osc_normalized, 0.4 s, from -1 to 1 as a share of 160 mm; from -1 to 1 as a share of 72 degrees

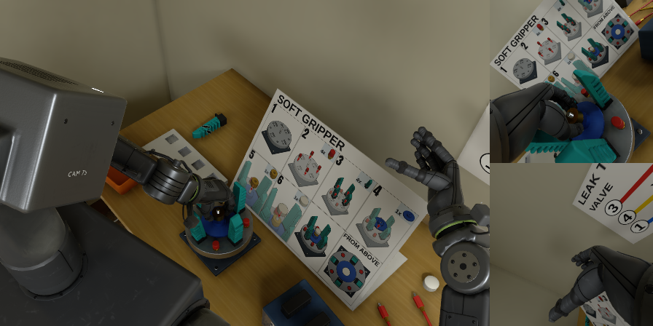R 515 -231 443, 17 97 17, 98 -15 -15, 81, tips 13 -10 103, 18 89 104, 3 90 105, -11 90 102, -24 88 86. L 417 77 113, 0 1 -100, -92 40 0, 24, tips 13 -21 104, 20 -57 105, 5 -58 105, -9 -34 55, -18 -33 50. Base. Camera -19 -284 998, 52 35 -78, 56 -83 0

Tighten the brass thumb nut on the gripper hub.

[0.002, 0.003, 0.000, 0.000, 0.000, 0.000, -1.00, 0.000, 0.000, 0.000, 0.000, 0.000, 0.000, 0.000, 0.000, 0.000, 0.000, 0.000, 0.000, 0.000, 0.000, 0.000, -0.007, -0.001, -0.003, -0.002, 0.008, -0.548, 0.91, 0.011, -0.093, -0.028, -0.006, 0.050, -0.008, -0.002, 0.044, -0.015, -0.001, 0.000, -0.018, 0.005, 0.003, -0.024, 0.000, 0.000, 0.000]
